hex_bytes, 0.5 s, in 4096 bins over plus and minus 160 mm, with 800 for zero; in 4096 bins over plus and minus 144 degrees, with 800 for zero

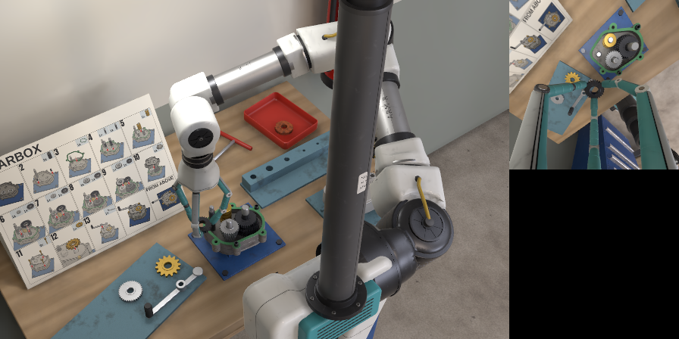R -103 1186 930, -1 100 0, 80 1 -60, 34, tips 0 -23 199, 20 12 200, -20 12 199. Base. Camera 1342, 1 74 68, 100 -1 0

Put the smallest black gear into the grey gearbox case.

C3B9108BC800800800E40800800800800800800800800800800800800
